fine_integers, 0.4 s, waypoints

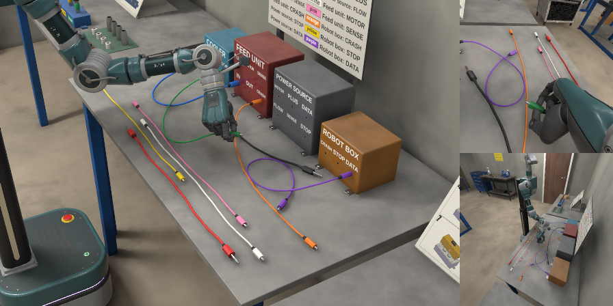R 484 -540 70, 37 -13 -92, -63 -76 -15, 0, tips 18 40 105, 18 63 107, 7 45 63, -10 43 56, -22 41 51. Base. Camera -222 -1772 989, 40 72 -57, 87 -49 0
48384,-53971,6964,-28752,10759,-6288,0,1839,4045,10538,1782,6293,10699,667,4483,6264,-995,4316,5570,-2173,4138,5113,0,0,0

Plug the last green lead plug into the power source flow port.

54841,-49128,6656,-28675,3752,-5655,30,2061,6004,9036,2206,4163,9424,669,4485,6256,-1008,4346,5546,-2133,4137,5116,-2,6,1
